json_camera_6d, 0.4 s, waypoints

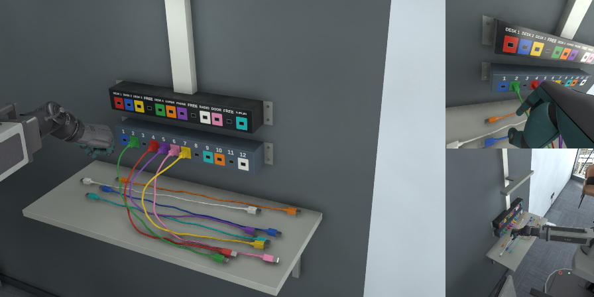R -345 9 1466, -6 63 77, 91 -29 31, 9, tips 14 27 122, 16 67 123, 7 36 86, -8 32 78, -18 32 70. Base. Camera 820, -5 -89 -46
{"arm": {"position": [-0.345, 0.009, 1.466], "rotation": [-0.416, -0.722, 0.553, 0.907, -0.288, 0.307], "gripper": 0.009, "thumb": [0.014, 0.027, 0.122], "index": [0.016, 0.067, 0.123], "middle": [0.007, 0.036, 0.086], "ring": [-0.008, 0.032, 0.078], "little": [-0.018, 0.032, 0.070]}, "base": [0.000, 0.000, 0.000]}

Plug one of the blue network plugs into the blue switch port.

{"arm": {"position": [-0.355, 0.050, 1.464], "rotation": [-0.642, -0.617, 0.455, 0.751, -0.384, 0.538], "gripper": 0.009, "thumb": [0.014, 0.028, 0.122], "index": [0.015, 0.067, 0.123], "middle": [0.007, 0.036, 0.086], "ring": [-0.009, 0.031, 0.078], "little": [-0.018, 0.032, 0.071]}, "base": [0.000, 0.000, 0.000]}
